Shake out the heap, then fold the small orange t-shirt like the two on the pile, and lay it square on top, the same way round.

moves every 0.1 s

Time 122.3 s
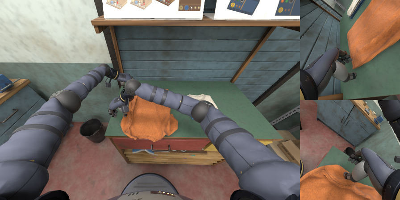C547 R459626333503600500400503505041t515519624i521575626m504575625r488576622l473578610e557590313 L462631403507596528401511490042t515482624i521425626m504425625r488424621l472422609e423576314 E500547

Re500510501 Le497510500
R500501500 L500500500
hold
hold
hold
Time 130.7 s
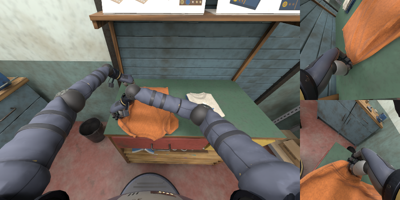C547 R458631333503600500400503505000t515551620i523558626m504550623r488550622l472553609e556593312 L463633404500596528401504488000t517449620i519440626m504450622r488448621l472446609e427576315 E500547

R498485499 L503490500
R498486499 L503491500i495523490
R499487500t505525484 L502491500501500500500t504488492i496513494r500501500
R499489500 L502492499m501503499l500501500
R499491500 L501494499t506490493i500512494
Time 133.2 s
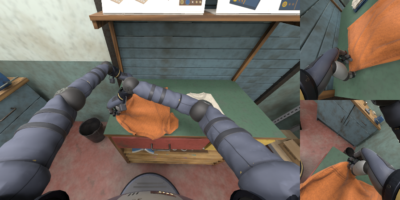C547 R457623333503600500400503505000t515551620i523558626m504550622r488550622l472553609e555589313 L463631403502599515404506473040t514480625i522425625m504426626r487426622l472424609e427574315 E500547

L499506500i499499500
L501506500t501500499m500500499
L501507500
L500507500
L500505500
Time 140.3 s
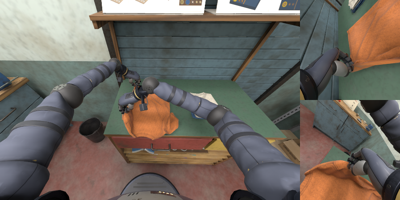C547 R470617333486599501401486505000t515551620i523558626m504550622r488550622l472553609e573593310 L473626403494598521403499476000t516458623i521443625m504443625r488447621l473445609e427571316 E500547

Li500503499
R502500499500500501500 L501500500500500501500
R508501499500500503500 L505500500500500502500
R516502500500500505500 L510500499501500503500
R521502500500500506500 L514500499502500504500
R522502499500500507500 L515500499502500504500
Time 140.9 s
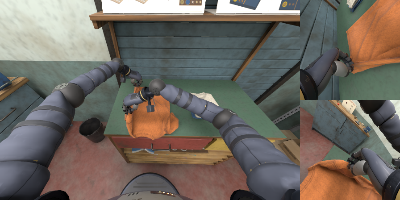C547 R476618333480598501402480505000t515551620i523558626m504550622r488550622l472553609e581596307 L477626403490597523403495476000t516458623i521443625m504443625r488447621l473445609e429570316 E500547

R522504499501500507500 L515501500502500504500
R519505499501500506500 L513501499501500504500
R517507500500500506500 L511502499501499504500
R515509500500500506500 L511504500501499503500
R514511500500500506500 L512506500501500503500
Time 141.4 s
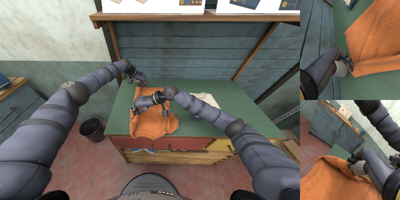C547 R486621333468595502405468505000t515551620i523558626m504550622r488550622l472553609e592602298 L484627402483595525404489475000t516458623i521443625m504443625r488447621l473445609e434569317 E500547

R514513500500500506500 L511507500501500503500
R513514500500500506500 L510507500501500503500
R510513499500500505500 L508506499500500503500
R507511499500500504500 L507505499500500502500
R506508500 L504504500
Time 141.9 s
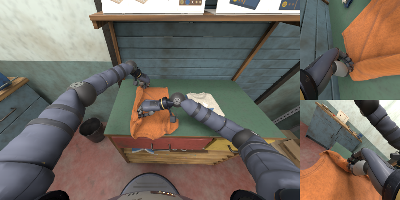C547 R491628332458591503409458505000t515551620i523558626m504550622r488550622l472553609e598607290 L489631402478594525404484475000t516458623i521444625m504443625r488447621l473445609e440570318 E500547

R503503500500500501500 L501502500500500501500
L500501500
L500500500
hold
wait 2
R499500499
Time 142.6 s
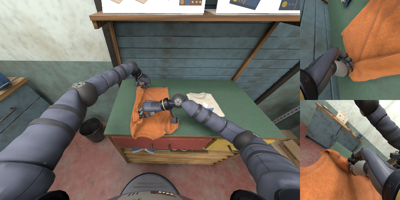C547 R492628332458591503410458505000t515551620i523558626m504550622r488550622l472553609e599608289 L489632402477594525405483475000t516458623i521444625m504443625r488447621l473445609e441570318 E500547

hold
hold
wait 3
R501502500500500499500 L501501500501500499500
R501504500500500498500 L503503500501500498500
R502504500500500497500 L504504499500501498500
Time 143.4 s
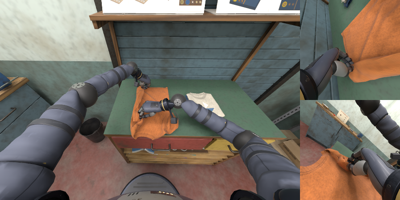C547 R492630332460591503409459505000t515551620i523558626m504550622r488550622l472553609e599608289 L490632402479594526404485475000t516458623i521444625m504443625r488447621l473445609e440571318 E500547

R502503500500500496500t505525485 L504503499500501498500
R502502500500500496500t504517491i497482493m500498499r500502500l500501500 L504501500t500499500i499502500
R501500500499500497500t501498500i498493497m500504501r500507500l500506500 L503500501501500498500
R502500500500500497500t500484504i498501499m500509503r500510500l501507500 L503500500t500502500i500501500m500499500r500498500l500498500
R502500500500500497500t500483504r500507500l500507500 L502500500500501499500t500506501i500497500m500497500r500494500l499494500
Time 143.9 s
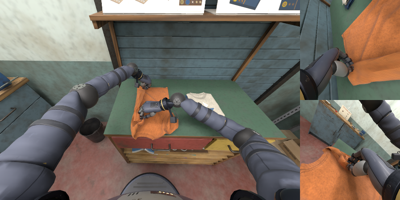C547 R494630332466594502406466505000t515544622i522559625m504556624r488558622l473559609e599606291 L492633402482594527404488476001t515459623i521444625m504442625r488446621l473444609e441572318 E500547

R502499500500500497500t501477505i498504500m500510502r500507500l500508500 L503499501500501499500t500510501i500494500m500495500r500491500l500494500
R502499500500500497500t500489502i499504500m500504500r500504500l500505500 L503500501500501499500l500493500
Rt500493500i500506500m500506500r500506500l500506500 L503500500t500508501i500493501m500495501r500492500l500492500
R501499500500500498500t500499500i500503500m500503500r500503500l500503500 L503499500500500499500i500496500r500495500
R502498500500500497500t500497499i500505500m500506500r500505500l500505500 L503499500t500506500i500494500m500494500r500494500l500493500
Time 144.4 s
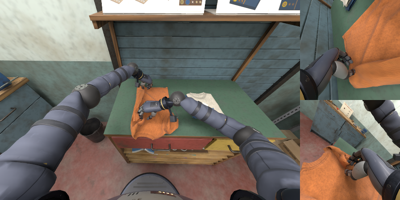C547 R495630332470595502405470505022t515528625i521565625m504565625r488565622l472567609e599604292 L494633403483595527403490477021t515471625i521435625m504435625r488434621l472432609e442572318 E500547

R502498500500500497500t500497500i500503500 L503500500501501499500t500503500i500497500m500497500r500498500l500497500
R502499499499500498500t500495500i500506500m500506500r500506500l500506500 L503500500501501498500t500506500i500494500m500494500r500495500l500495500
R502499500500500498500i500504500r500504500l500504500 L502499500t500504500i500497500m500497500r500497500l500497500
R503499500500500497500t500494500i500505500m500505500r500506500l500506500 L501499500500500499500t500506500i500494500m500494500r500494500l500494500e500496501
R503498500t500497500m500503500r500503500l500503500 L501498499500500498500t500503500i500497500m500497500r500497500l500497500
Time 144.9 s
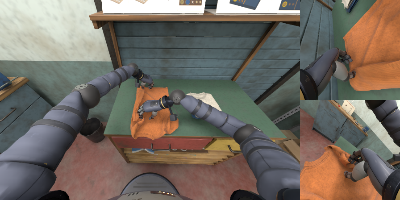C547 R496629332475597502403475505036t515521624i521572625m504573625r488573622l472575609e599603293 L495633403486595528403492478036t515478624i521427625m504427625r488427622l472425609e442572318 E500547

R504495500500501498500t500497500i500503500m500503500r500503500l500503500 L501495499500499498500t500503500i500497500m500497500r500497500l500497500
R504490499500501497500e504490505 L501492498501498497500t500502500
R505483499500502497500 L501486498501498497500
R505478499500503497500t500499500 L501481497500497496500m500499500r500499500l500499500
R506476500499503498500 L502479497500497496500t500501500
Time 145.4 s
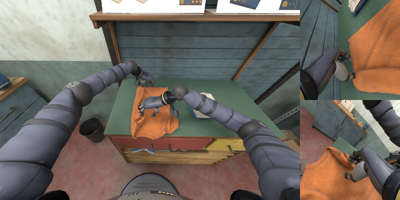C547 R499621332480598502402480509040t515519624i521575625m504575625r488575622l472577609e601597296 L496625402491595528404499474040t515481624i521426625m504425625r487425622l472423609e436570318 E500547

R505477500499503498500 L502479497501497496500i500499500
R504480500500502498500 L501482498501497497500
R503485499500501498500 L500487498500498498500
R502492500500501499500 L500493499500499499500
hold
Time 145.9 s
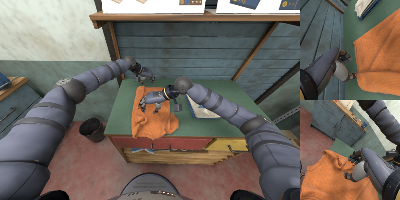C547 R501613332483598503402482512040t515519624i521575625m504575625r488575622l472577609e602593298 L497618401494595529405503470042t515481624i521425625m504425625r487425622l472423609e431566317 E500547

hold
hold
hold
R494502499500498498500i500499500m500499500r500499500
R487505498499497495500t500501500m499500500r500498500l500498500
R481507497499496492500t501506499i500497500m500499500
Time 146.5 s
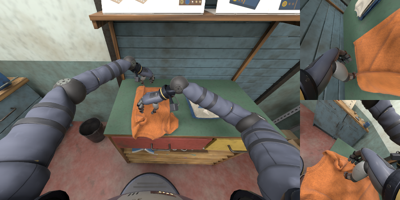C547 R498615332488599501401488509039t515520624i521574625m504574625r488574622l472576609e598592300 L496618401494595529405503470042t515481624i521425625m504425625r487425622l472423609e431566317 E500547

R478508497500494491500t500502500i500498500m500498500r500498500l500498500
R477508497500494491500t500505500i500498500
R478510497500495492500t500500501m500498500r500498500l500498500
R482511497500496494500t500504500i500497500
R487510498500497496500t500499500i500499500m500499500
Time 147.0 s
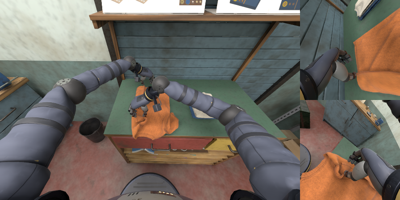C547 R487620330502600500400502499031t515525625i521570625m504572625r488571622l472574609e584590308 L497618401494595529405503470042t515481624i521425625m504425625r487425622l472423609e432566317 E500547

R492511499500498498500
R496514499
R497516499
R497516500
R498515500
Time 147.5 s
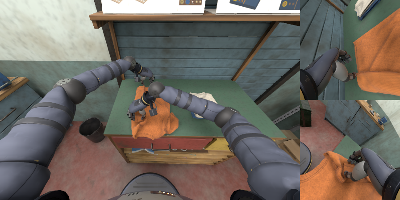C547 R485628330503600500400503498033t515523624i521570625m504571625r488571622l472573609e581594308 L497618401494595529405503470042t515481624i521425625m504425625r487425622l472423609e431566317 E500547

R498514499 L499500500
R498511499
R498507500r500498500l500497500 L501500500
R499503500t501507499i500497500m500499500r500494500l500494500
R499501500t501514497i500493499m500497499r500495500
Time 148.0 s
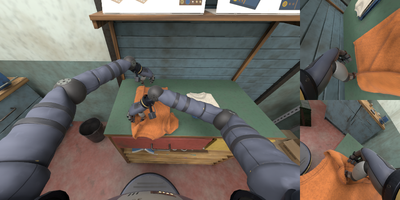C547 R484633330503600500400503498028t515526624i521569625m504571625r488567622l472569609e580596307 L497619401494596529405503470042t515481624i521425625m504425625r487425622l472423609e432566317 E500547

R498500500t501517496i500491498m500495499
R498500500t501513496i500492498m500495499r500497500l500497500
R498499500t501508498i500495499m500496500r500497500
R498499500i500496500m500497500r500497500l500497500
R498500500t500503500i500497500m500497500r500497500l501497500
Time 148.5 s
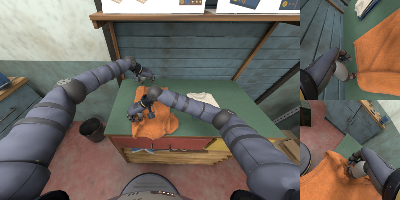C547 R483633330503600500400503498004t517542620i521559624m504564624r488563622l472565609e579596307 L497619401494595529405503470042t515481624i521425625m504425625r487425622l472423609e432566317 E500547

R498500500t500503499i500497499m500497499r500497500l501497500
R498500500t500504499i500496499m500497499r500497500l500497500
R498500500t500504499m500497500r500497500l500497500
R498500499t500504499
Rt500505499i500495499m500498500r500498500
